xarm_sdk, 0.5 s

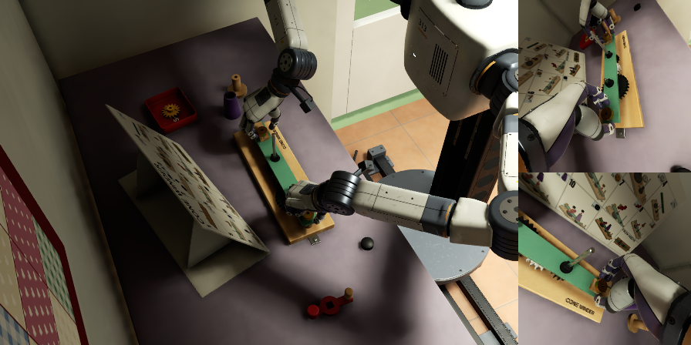R 523 -118 81, -6 -15 -99, 100 -2 -5, 35, tips 15 22 124, 23 72 125, 7 72 125, -10 40 64, -21 40 57. L 525 159 70, 0 1 -100, -38 93 0, 35, tips 15 -22 124, 24 -72 126, 6 -72 125, -10 -41 64, -21 -40 57. Base. Camera 866 853 1252, -19 -57 -80, -92 39 -6
right.set_servo_cartesian([523.3, -117.6, 80.9, -176.9, 8.4, 89.1])
right.set_gripper_position(309)
right.move_thumb(15.3, 21.7, 124.0)
right.move_index(23.5, 71.6, 125.2)
right.move_middle(6.6, 71.7, 125.3)
right.move_ring(-9.8, 39.5, 64.4)
right.move_little(-21.3, 39.6, 57.4)
left.set_servo_cartesian([524.9, 159.0, 70.4, 179.7, 0.1, -157.7])
left.set_gripper_position(313)
left.move_thumb(14.8, -21.6, 124.1)
left.move_index(24.0, -72.0, 125.6)
left.move_middle(6.1, -71.9, 125.0)
left.move_ring(-9.8, -40.9, 63.6)
left.move_little(-21.4, -39.6, 57.4)
base.move(0.0, 0.0, 0.0)

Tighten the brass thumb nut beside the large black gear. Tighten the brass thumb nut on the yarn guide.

right.set_servo_cartesian([523.3, -117.6, 80.2, -176.9, 8.1, 126.0])
right.move_thumb(14.9, 21.4, 124.1)
right.move_index(23.9, 71.6, 125.1)
right.move_middle(6.7, 71.6, 125.3)
right.move_ring(-9.8, 40.4, 66.1)
right.move_little(-20.8, 38.7, 59.7)
left.set_servo_cartesian([524.4, 157.7, 70.2, 179.8, 0.2, -119.5])
left.move_thumb(14.9, -21.2, 124.2)
left.move_middle(6.1, -72.5, 125.0)
left.move_ring(-9.8, -39.9, 65.9)
left.move_little(-21.8, -39.7, 58.8)
